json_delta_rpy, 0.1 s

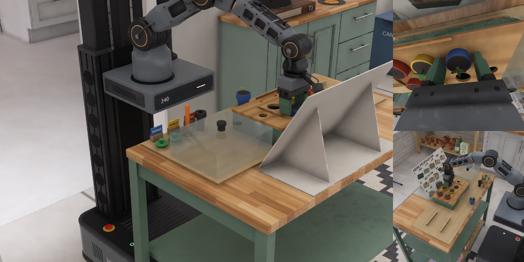R 632 59 99, 0 0 -100, 0 -100 0, 60. Camera 1665 -1309 833, -66 62 -43, 69 73 -1

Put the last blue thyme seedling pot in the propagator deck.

{"arm": {"position": {"x": -1.5, "y": 0.4, "z": 9.7}}}
